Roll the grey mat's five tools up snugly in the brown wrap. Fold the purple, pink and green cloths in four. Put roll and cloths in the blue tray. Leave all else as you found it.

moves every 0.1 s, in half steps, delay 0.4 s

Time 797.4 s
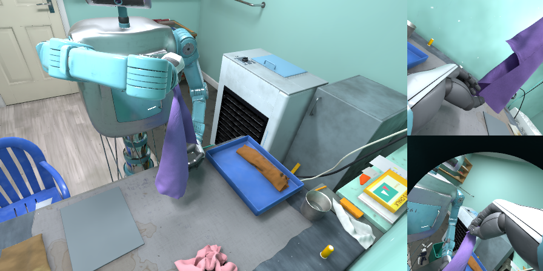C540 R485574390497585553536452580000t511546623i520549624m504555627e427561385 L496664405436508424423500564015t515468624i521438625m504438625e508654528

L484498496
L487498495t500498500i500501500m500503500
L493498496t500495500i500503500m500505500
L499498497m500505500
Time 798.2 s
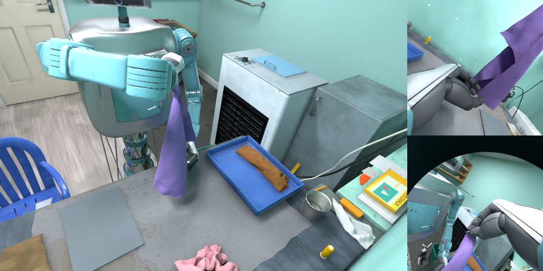C540 R485574390497585553536452580000t511546623i520549624m504555627e427561385 L490664402436508424423500564014t515468624i521438625m504439625e502656525

Lt500496500m500505500
Lt499496500i500504500m500505500
Lt499495500i500504500
Lt500495500i500504500
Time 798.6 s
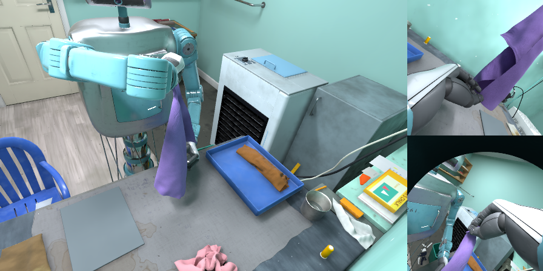C540 R485574390497585553536452580000t511546623i520549624m504555627e427561385 L490663401436508424423500564002t516462624i521443625m504446625e502656525

Lt500495500i500505500
Lt500495499i500506499m500502499
Li500504499
Lt501488496i499508497m501505498
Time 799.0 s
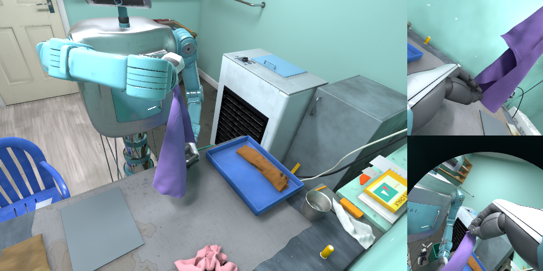C540 R485574390497585553536452580000t511546623i520549624m504555627e427561385 L490663401436508424423500564000t515459625i521446625m504451626e502656525

Lt502479492i498513494m501507496
Lt503471488i497517492m501509495
hold
hold
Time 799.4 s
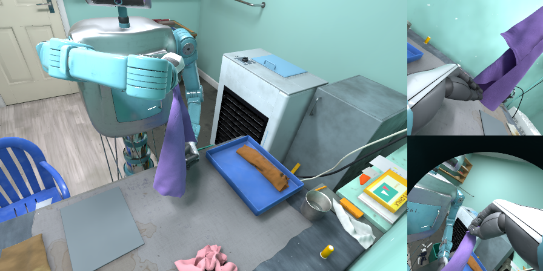C540 R485574390497585553536452580000t511546623i520549624m504555627e427561385 L490663401436508424423500564000t515458626i522449626m503452626e502656525

hold
hold
hold
hold
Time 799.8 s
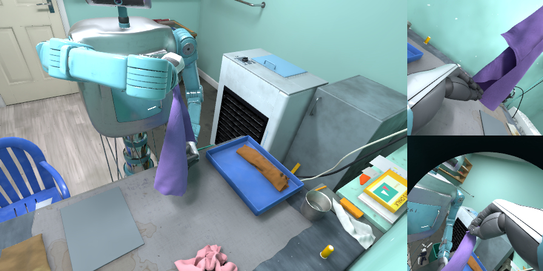C540 R485574390497585553536452580000t511546623i520549624m504555627e427561385 L490663401436508424423500564000t513453624i523452625m503453625e502656525

hold
hold
hold
hold
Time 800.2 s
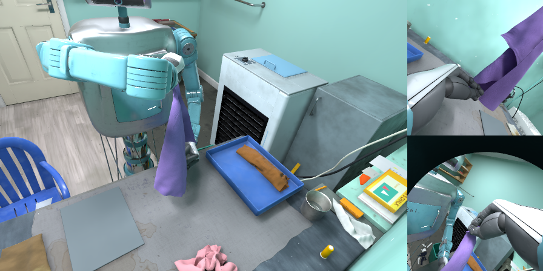C540 R485574390497585553536452580000t511546623i520549624m504555627e427561385 L490663401436508424423500564000t514450624i524453625m502454625e502656525

hold
hold
hold
L502498501
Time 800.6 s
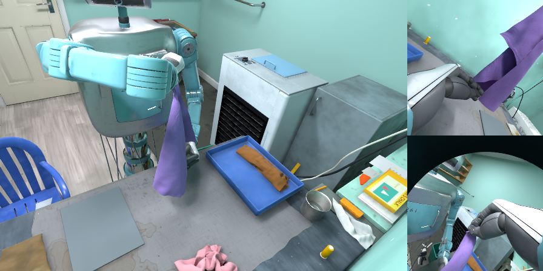C540 R485574390497585553536452580000t511546623i520549624m504555627e427561385 L490663401436508424423500564000t514450624i524453625m502454625e502656525

R497500496501506498500 L507492504501504498500
R490502494501514498500 L515484506503506495500i496513494
R481502489504522497500e410470461 L523476508505510491500
R475504488506528494500 L529472509506512490500i496515493
R471506486504532493500 L531468510507514488500
R469510485504532493500 L531468510506514485500
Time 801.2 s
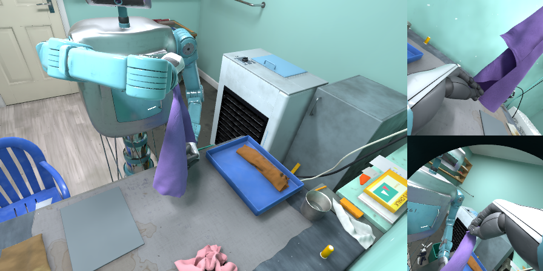C540 R485574390498585553537451579000t511546623i520549625m504555627e425561384 L491662401435508424424500565000t514450624i524453625m502454625e504656525

R468512484505532491500 L530466512505516482500
R468514484505532491500 L526466510505516482500i496514493
R465516485505532491500 L525466509505518480500
R463516484503530490500 L522466510503518479500t502505501i498497501m502496500
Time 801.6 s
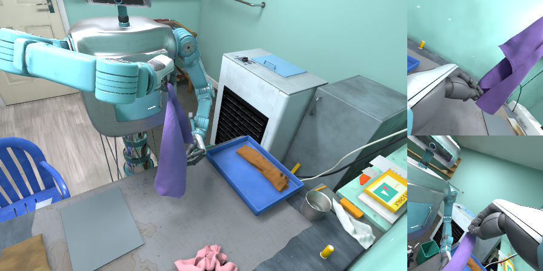C540 R480575388511583554549448570000t511545623i520550625m504555627e405555376 L496657404430516430430503571000t513450623i523452625m502453625e518650526

R460518485504530489500 L520466509503518479500t501508501i500496501
R458522485504530489500 L517468507503518479500m501497500
R452526487504530489500 L514466508499518477500t500507500
R449530489503530486500 L512464507498520476500i501498501
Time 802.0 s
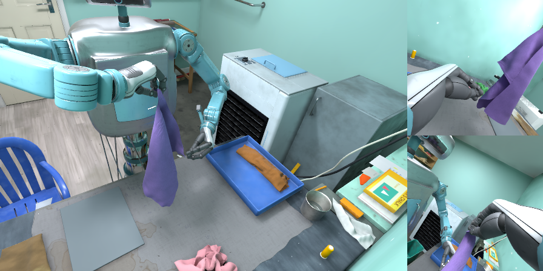C540 R474578385528580553561442555000t512545623i520550625m504555627e384556373 L502650406426528440439509579000t513449623i523453625m502453625e535638525

R448532494503528486500 L509466508497518477500t499505500
R447534496502524488500 L509468508494516478500t499503500m499498501
R445536499501524487500 L507470508491516479500i501498500
R444540501501524487500 L508470507491516479500
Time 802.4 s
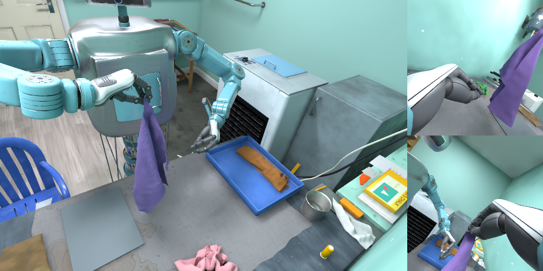C540 R467582382544576547566437541000t512545623i520550625m504555627e364561374 L505645408424540449450515585000t513452622i522452625m504451625e550621522

R442544504501522487500 L505472507492516477500t498503500i502498501
R439548507501522487500 L503474506489516475500t498503500i502496501
R438550513501524487500 L502478508487516474500
R439552518500524488500 L500482509487516474500m499497502
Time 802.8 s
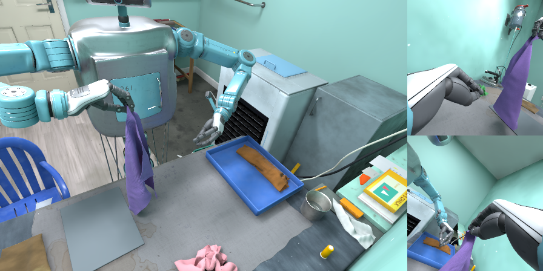C540 R455589380562569537565429525000t512545623i520550625m504555627e345570379 L507637410426552457467528590000t513452621i523452625m503451625e558603518

R442552522499522490500 L497486510486516476500t497503500i502495502
R446550527499518490500e450544577 L492494509485514478500
R451546530498516492500e455538576 L489498512485512478500t498503500
R455542535499514493500e460526576 L487500518486508480500
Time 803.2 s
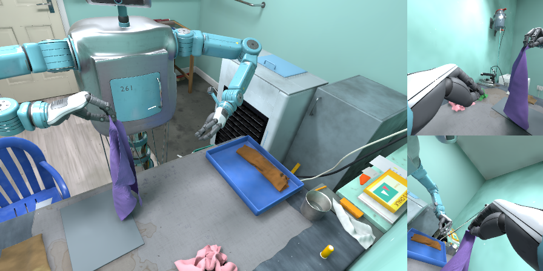C540 R445598381573563527562423515000t512545623i520550625m504555626e329582391 L509633412430560460480538590000t513453620i524453625m503451624e560589516

R454542536500512496500 L485498523485506482500t499500500i500501500m500501500
R455540539498510495500 L480500528486506483500t499491497i498507498m500504498
R456540542497510496500 L479500529486506485500t500483492i497512494m501507496
R458538543499510497500 L479502529486504488500t500484493m501506496
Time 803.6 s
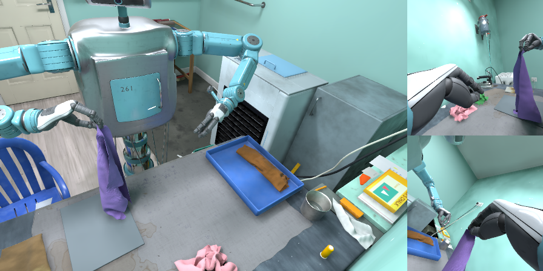C540 R432609386581556513556418506000t512545623i520550625m504555626e317591407 L508631414438568460499550586000t512455620i525450626m502448626e561586516

R458538545499508497500 L476504530486504488500t500494498i498500500m502504498
R458538545499508497500e491504582 L475502532486504488500t499502501i500493503m501502499
R460536546499506497500 L475502532486502488500t499505501i500492503m501502499
R462534547499506497500 L473504531487502490500t499504501m501502499
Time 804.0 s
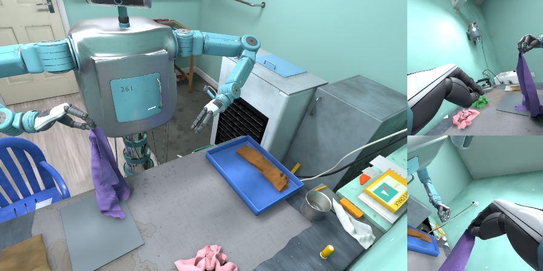C540 R423616393584553506553415502000t512545623i520550625m504555626e311594424 L505631419445570456509558581000t511453620i524454624m501449626e559589523

R463534546499506497500 L474504529487502490500
R468532540 L478504527489502491500
R478524531500502500500 L484504521491502495500
R488512516 L491502508495500497500
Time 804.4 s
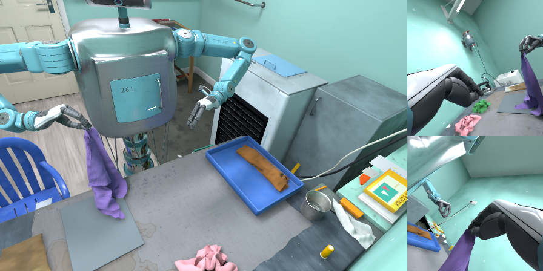C540 R414625404586551499551414499000t512545623i520550625m504555626e309595441 L500631426451570449517565574000t511453620i522454624m501448626e557594530

hold
hold
L500500500
hold
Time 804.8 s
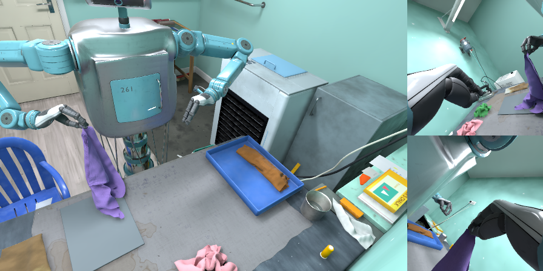C540 R407631412587550496549413497000t512545623i520550625m504555626e309593452 L495632431454569444522570568000t510454620i522454624m502448626e555597535

Lm501502499
hold
Li501496501
R502496497 L501502498t499503501i502496501m500502499
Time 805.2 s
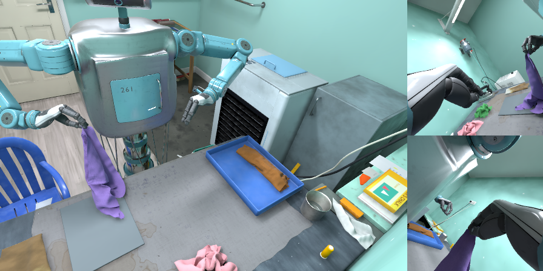C540 R407632413587550496550413497000t512545623i520550625m504555626e309592452 L495632431454569443522570567000t510454620i522454624m502448626e554597536

R512486486502498501500 L509506496503502502500t499508502i502491503m500498500
R525472473502494501500 L518512492510502506500t499518502i502482503m499489500
R536460461501492503500 L528518486514502508500t499523502i502476503m500483500
R543454456502492505500 L532522484517504510500t501517501i500484500m501485500
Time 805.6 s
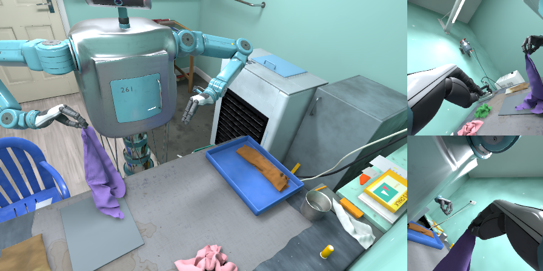C540 R407632413587550496550413497000t512545623i520550625m504555626e309592452 L495632432454569443522570567000t510454620i522455624m502448626e554597536

R548452456502492505500 L533522482519504511500t502509501i499491499m501492500
R548450456502490505500 L533522482519502511500t502503501i498497499m501498500
R550450457502488505500 L532524484520502514500t502500501m501500499
R551450458502488505500 L530524483520502514500
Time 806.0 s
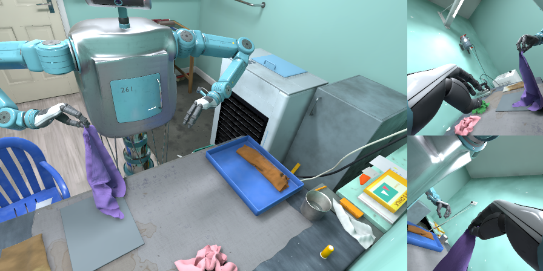C540 R412625406586552500552414499000t512545623i520550625m504555626e308592444 L499635430451570449520566572022t509472622i524435627m502435626e556595533

R552450460501488507500 L530524480521500516500t502499500
R552450465501486507500 L525522480521500516500t502499500
R552452469501484507500 L521522480519500515500i499500499
R551454471501486507500 L519522479519498515500
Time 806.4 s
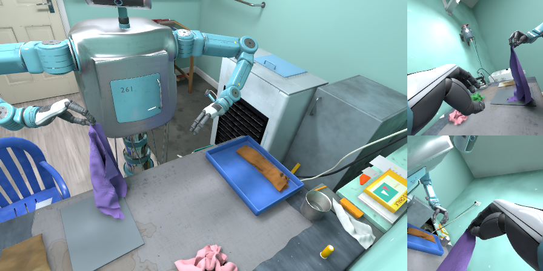C540 R423615398583556508556417502000t512545623i520550625m504555626e310591426 L506640426443572460517557580032t512478623i522430626m503431626e558592527

R551456474501486507500 L519522479518498517500t501499501i499500500
R552458477501484507500 L518520480518498517500
R554458478500482509500e556476428 L518520480518496517500t501499501i500501500
R554458478500482512500e562466431 L518520480517496519500
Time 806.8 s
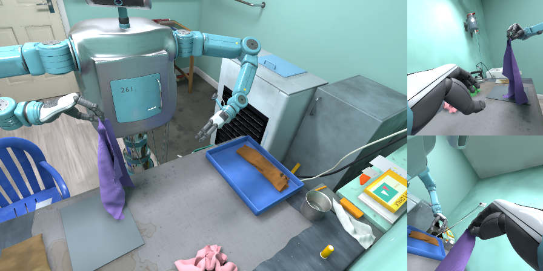C540 R433605391578560518560420508000t512545623i520550625m504555626e317588407 L510645423435570471511547588031t514477623i522430626m504430625e560590519

R555458480500482512500e568464437 L518520480515496518500
R557462484499480511500e575464444 L517522482517494519500
R559462485499480511500 L517520482516494520500
R560460488498478512500 L517520482516494520500
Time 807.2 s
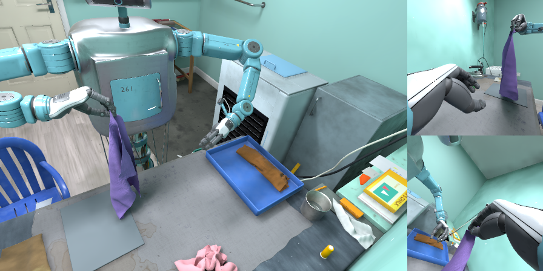C540 R443597386572565526563424515000t512545623i520550625m504555627e328584392 L513648419428565478505537593030t514476624i521430626m504430625e561590511

R560460490498478512500 L514522483516494520500
R561462493498478512500 L514520483515492522500
R562464496496476511500 L514520483513490521500
R563464499495476513500 L513518485513490521500
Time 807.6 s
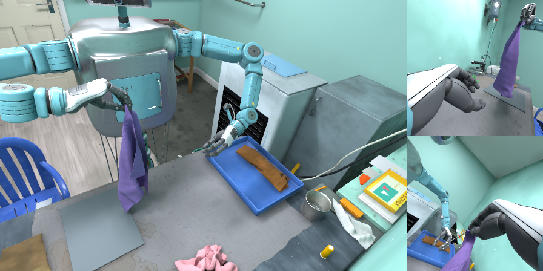C540 R456588382560571537567430526000t511545623i520550625m504555627e343576379 L517653415418555483496524597030t515475625i521431625m504430625e561591503

R562466500495476513500 L512518486513490521500
R560468504495476513500 L510518487513492521500
R548476504494480510500 L509514489511492518500
R535484504496486507500 L507510492507494513500
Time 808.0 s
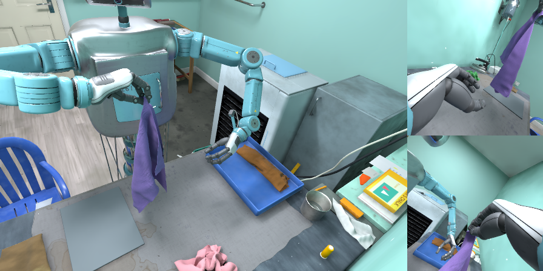C540 R469580381545577544567438540000t511546623i520549625m504555627e363568372 L520657411412544483487512598030t515475625i521431625m504430625e560595497

R517492503498492503500 L502504497503496506500
R506496501499498502500
hold
hold
